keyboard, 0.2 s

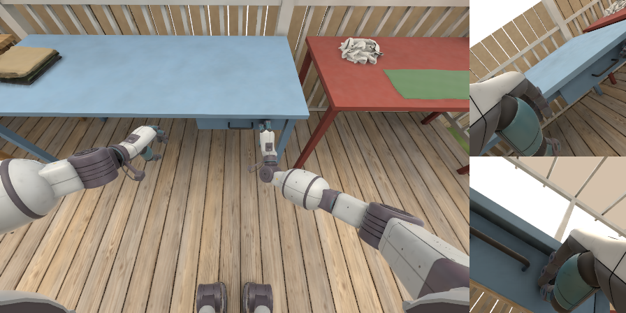R 142 682 610, -3 22 98, 0 -98 22, 0, tips 21 46 150, 31 58 152, 6 61 152. L -285 554 385, 8 94 33, -20 34 -92, 43, tips 22 -26 153, 30 -89 154, 6 -90 154. Base. Head 0 58. Camera 1393, 0 85 53, 100 0 0

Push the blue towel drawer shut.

R> thumb 1 7 -5 index -1 -5 -3 middle 0 -3 -2
